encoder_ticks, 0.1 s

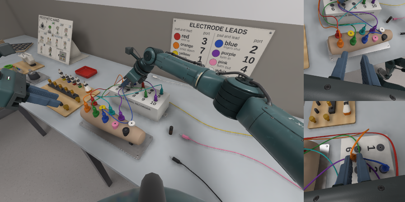R joints 80 -2 -78 43 96 -52 -32, 637 126 119, 25 64 -73, 93 -37 -1, 11. L joints 93 90 -85 119 115 -60 -30, 418 293 213, 38 -56 -74, -82 -57 1, 28. Torso joints 328. Base. Head 0 42. Camera 113 0 483, 74 0 -67, 0 -100 0
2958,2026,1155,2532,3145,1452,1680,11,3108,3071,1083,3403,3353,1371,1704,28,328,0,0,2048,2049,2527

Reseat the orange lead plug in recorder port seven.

2959,1991,1163,2481,3147,1452,1659,0,3107,3070,1083,3402,3354,1371,1704,28,328,0,0,2048,2048,2527
